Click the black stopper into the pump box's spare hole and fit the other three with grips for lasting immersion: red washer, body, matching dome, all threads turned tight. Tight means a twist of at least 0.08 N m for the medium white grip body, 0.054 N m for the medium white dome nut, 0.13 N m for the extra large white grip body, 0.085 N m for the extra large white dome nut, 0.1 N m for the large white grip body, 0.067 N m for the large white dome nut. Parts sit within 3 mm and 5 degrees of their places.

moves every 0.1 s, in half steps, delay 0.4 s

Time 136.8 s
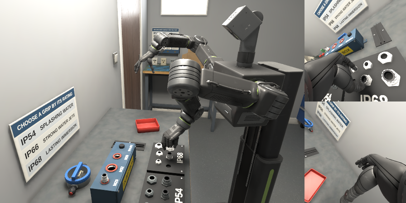C522 R489570534500600500401500490080t513490603i518589604m503590605r489590602l476588586e574536579 L521634440500600500594500533022t513485605i513437606m505463562r492467555l482468550e524541394

hold
L502514498t500498500i500502500
L499530496
L500540498
L502538498
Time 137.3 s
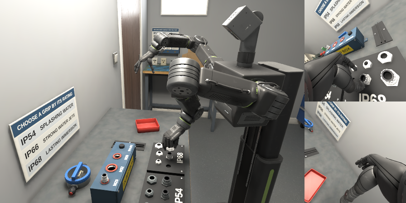C522 R489570534500600500401500490080t513490603i518589604m503590605r489590602l476588586e574536579 L521634440500600500594500535022t513485605i513437606m505463562r492467555l482468550e524540395

L502532500
L504524497e496518509
L502514498e497510507
L502506498e499502504
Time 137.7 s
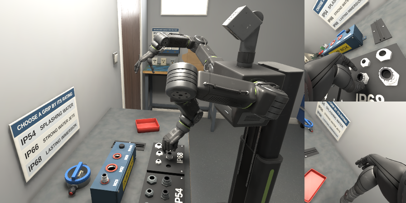C522 R489570534500600500401500490080t513490603i518589604m503590605r489590602l476588586e574536579 L521640440500600500594500535020t513483605i513438606m505463562r492467555l482468550e523546397

hold
hold
hold
Lt499497500i499505500
